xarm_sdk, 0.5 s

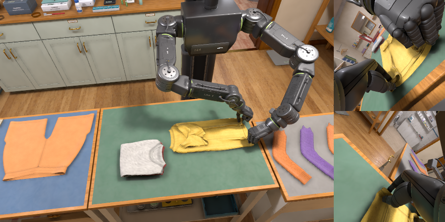R 450 115 814, 11 -8 -99, 4 100 -8, 0, tips 12 27 105, 14 41 105, 5 38 53, -8 35 48, -18 35 43. L 577 117 815, 19 -14 -97, -1 99 -15, 0, tips 12 -32 105, 14 -42 105, 6 -37 53, -8 -35 48, -18 -34 43. Base. Camera 1080 -286 1695, -64 3 -77, 9 99 -4
right.set_servo_cartesian([450.1, 114.8, 813.8, -175.7, 6.2, 178.0])
right.set_gripper_position(0)
right.move_thumb(11.9, 27.5, 104.7)
right.move_index(14.3, 41.1, 104.9)
right.move_middle(5.2, 37.5, 52.8)
right.move_ring(-8.4, 34.7, 47.6)
right.move_little(-18.1, 34.6, 42.9)
left.set_servo_cartesian([576.5, 116.7, 814.7, -171.4, 10.5, -177.8])
left.set_gripper_position(0)
left.move_thumb(12.0, -31.9, 105.5)
left.move_index(14.1, -42.5, 105.3)
left.move_middle(5.6, -37.5, 52.8)
left.move_ring(-8.1, -35.2, 47.7)
left.move_little(-18.2, -34.4, 43.1)
base.move(0.0, 0.0, 0.0)

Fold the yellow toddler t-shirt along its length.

right.set_servo_cartesian([451.1, 114.2, 823.1, -175.7, 6.1, 178.0])
right.move_thumb(14.8, 48.5, 97.0)
right.move_index(18.2, 23.3, 96.0)
right.move_middle(5.2, 37.0, 53.2)
right.move_ring(-8.6, 36.6, 46.9)
right.move_little(-17.8, 34.7, 42.7)
left.set_servo_cartesian([577.8, 115.2, 824.1, -171.5, 10.0, -177.9])
left.set_gripper_position(2)
left.move_thumb(15.1, -54.9, 96.1)
left.move_index(18.1, -21.9, 95.1)
left.move_middle(5.4, -36.8, 53.2)
left.move_ring(-9.1, -36.3, 46.5)
left.move_little(-18.0, -34.8, 42.6)
base.move(0.0, -0.1, 0.0)
